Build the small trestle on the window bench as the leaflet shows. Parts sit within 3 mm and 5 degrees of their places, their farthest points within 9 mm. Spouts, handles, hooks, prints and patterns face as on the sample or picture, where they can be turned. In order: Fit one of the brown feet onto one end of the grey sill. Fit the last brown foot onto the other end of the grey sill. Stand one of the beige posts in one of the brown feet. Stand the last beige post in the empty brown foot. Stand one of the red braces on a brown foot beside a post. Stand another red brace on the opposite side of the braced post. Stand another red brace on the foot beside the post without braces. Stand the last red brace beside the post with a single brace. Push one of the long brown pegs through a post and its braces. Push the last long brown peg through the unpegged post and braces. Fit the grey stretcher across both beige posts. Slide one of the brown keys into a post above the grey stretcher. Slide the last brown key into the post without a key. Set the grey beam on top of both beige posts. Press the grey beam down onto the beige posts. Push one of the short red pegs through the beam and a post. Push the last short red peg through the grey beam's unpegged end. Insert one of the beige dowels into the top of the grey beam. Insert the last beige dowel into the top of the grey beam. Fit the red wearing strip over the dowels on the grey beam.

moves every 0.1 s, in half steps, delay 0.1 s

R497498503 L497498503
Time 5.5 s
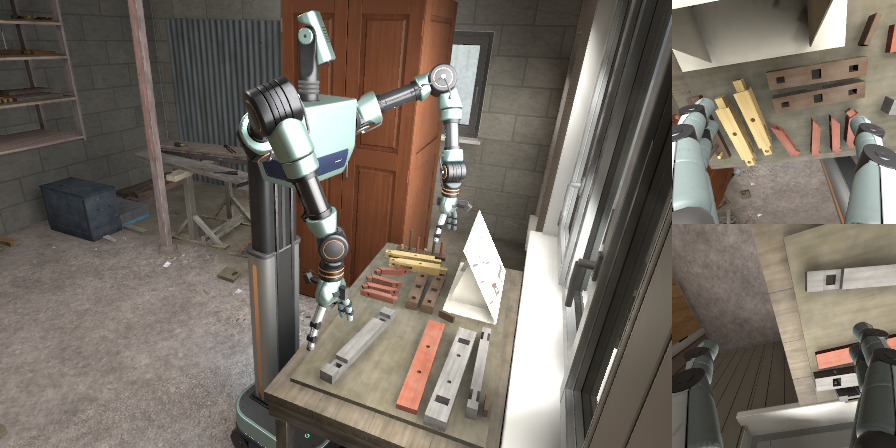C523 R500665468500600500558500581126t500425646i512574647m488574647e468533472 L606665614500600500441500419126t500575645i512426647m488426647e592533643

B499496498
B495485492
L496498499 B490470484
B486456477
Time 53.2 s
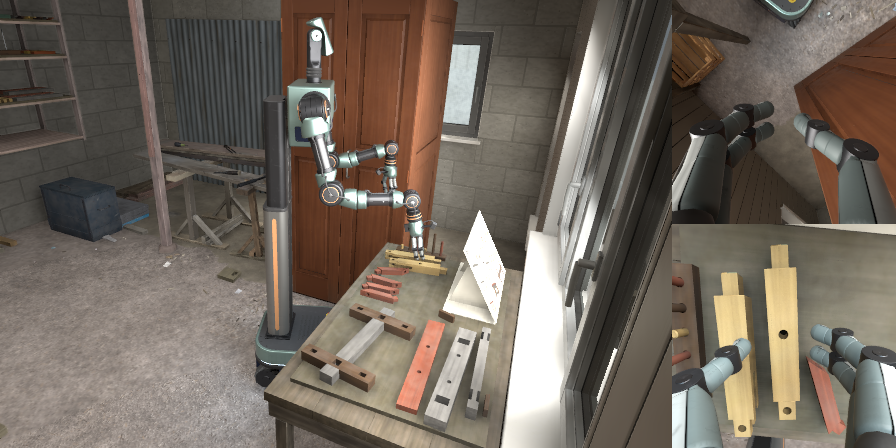C523 R594703647525597493471500404054t500461646i512532647m488532647e499644657 L575686784500600501455499590019t500518646i512482647m488483647e497646788

Rt500505500i500499500m500499500
R500498500t500505500
R500504500
R503518499
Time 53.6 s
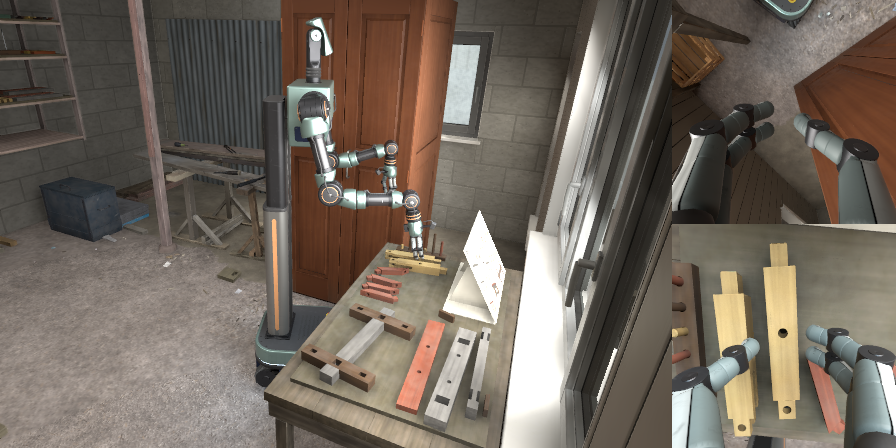C523 R594703646525597493472500404045t500468645i512530646m488530646e500644657 L575686784500600501455499590019t500518646i512482647m488483647e497646788

R505532497
R509538497
R509536497498500499500
R508530496
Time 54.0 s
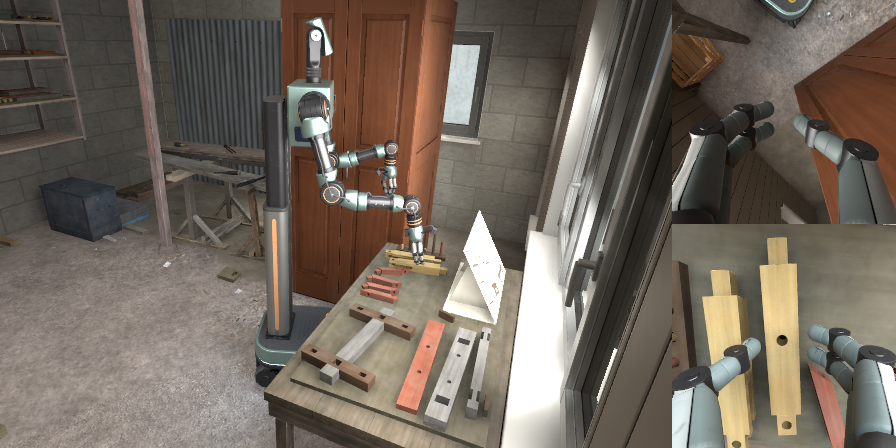C523 R595711646525597493472500404045t500468645i512531647m488531647e503643658 L575686784500600501455499590019t500518646i512482647m488483647e497646788

R505528497
R505524497500500500500
R503518499
R500510500
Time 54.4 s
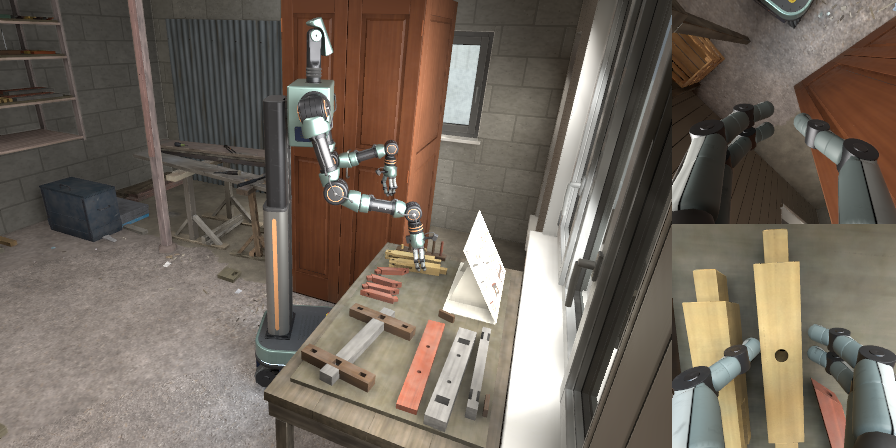C523 R597717645525597492472500404045t500468645i512531647m488531647e505642658 L575686784500600501455499590019t500518646i512482647m488483647e497646788

Rt500504500i500495500m500495500
R501498504
Rt500505500i500495500m500495500
R499496504t500505500i500495500m500495500
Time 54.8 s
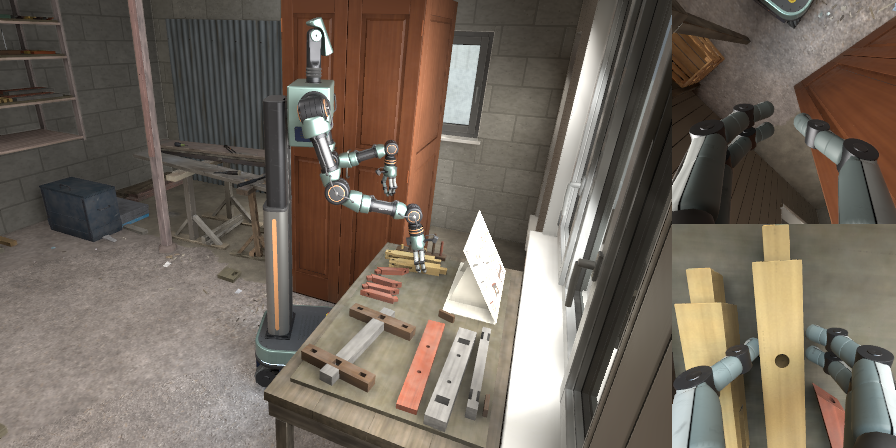C523 R597718646525597492472500404038t500472645i512527647m488527647e506642658 L575686784500600501455499590019t500518646i512482647m488483647e497646788

Rt500499500i500495500m500495500
R499498502t500508498i500493498m500493498
Rt500521492i500485495m500485495
Rt500532486i500478492m500478492
